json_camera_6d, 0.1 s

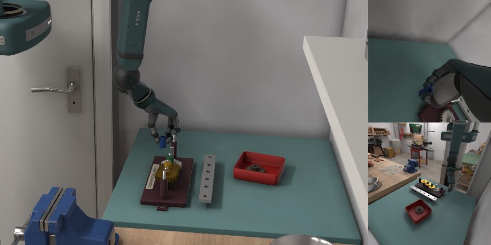R -63 47 1818, -3 93 37, 93 -11 34, 11, tips 15 33 124, 21 58 125, 4 60 125. Camera 775, 3 -93 -37
{"arm": {"position": [-0.063, 0.047, 1.818], "rotation": [-0.356, -0.356, 0.864, 0.934, -0.110, 0.339], "gripper": 0.011, "thumb": [0.015, 0.033, 0.124], "index": [0.021, 0.058, 0.125], "middle": [0.004, 0.060, 0.125]}}

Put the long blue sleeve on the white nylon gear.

{"arm": {"position": [-0.057, 0.011, 1.785], "rotation": [-0.315, -0.360, 0.878, 0.949, -0.095, 0.301], "gripper": 0.000, "thumb": [0.016, 0.045, 0.120], "index": [0.021, 0.050, 0.122], "middle": [0.005, 0.054, 0.123]}}
